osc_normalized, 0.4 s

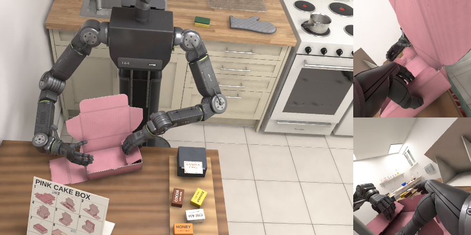R 453 -191 912, -31 94 -18, 90 34 27, 81, tips 13 -19 99, 18 98 99, 4 98 101, -10 98 97, -23 96 80. L 403 -15 873, 2 -13 -99, -28 95 -13, 45, tips 12 -10 104, 17 -68 106, 3 -69 106, -10 -68 102, -24 -70 91. Base. Camera 1424 27 2148, -69 9 -72, 2 99 10

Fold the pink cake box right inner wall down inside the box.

[0.003, -0.001, -0.021, 0.007, -0.080, 0.022, -0.78, -0.001, 0.111, 0.033, 0.000, -0.109, 0.039, 0.000, -0.106, 0.021, 0.000, -0.107, 0.031, 0.004, -0.079, 0.053, 0.000, 0.000, 0.000, 0.000, 0.000, 0.000, 0.25, 0.000, 0.000, 0.000, 0.008, -0.003, -0.006, 0.000, 0.000, 0.000, 0.000, 0.000, 0.000, 0.000, 0.000, 0.000, 0.000, 0.000, 0.000]
